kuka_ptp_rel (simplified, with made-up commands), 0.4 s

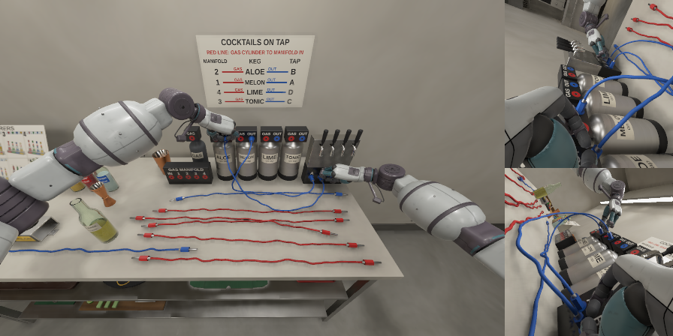R joints 60 55 -42 76 140 -49 -115, 820 -349 64, 60 40 -69, 3 85 52, 0, tips 27 44 134, 28 68 135, 9 56 79. L joints 93 44 -61 97 78 -54 -51, 848 114 261, 61 1 -79, -6 100 -3, 0, tips 27 -43 134, 27 -70 135, 9 -55 79. Torso joints 490. Base. Head 0 38. Camera 201 0 607, 79 0 -62, 0 -100 0

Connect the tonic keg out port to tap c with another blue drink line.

R: PTP_REL {A1 10.27, A2 9.15, A3 -15.18, A4 10.85, A5 -15.34, A6 11.20, A7 31.97}
R: GRIP(12.4)
R: SET_thumb({thumb_x -3.4, thumb_y -6.5, thumb_z -1.5})
R: SET_index({index_x -1.1, index_y 9.7, index_z 0.1})
R: SET_middle({middle_x 0.0, middle_y -1.9, middle_z 9.6})
L: PTP_REL {A1 -1.42, A2 5.39, A3 0.61, A4 9.09, A5 -11.24, A6 -1.58, A7 25.42}
L: GRIP(11.3)
L: SET_thumb({thumb_x -2.4, thumb_y 6.5, thumb_z -1.4})
L: SET_index({index_x -1.0, index_y -8.6, index_z 0.4})
L: SET_middle({middle_x 0.0, middle_y 2.1, middle_z 9.5})
SET_base({forward -0.8, left -0.1, turn_left -0.04})
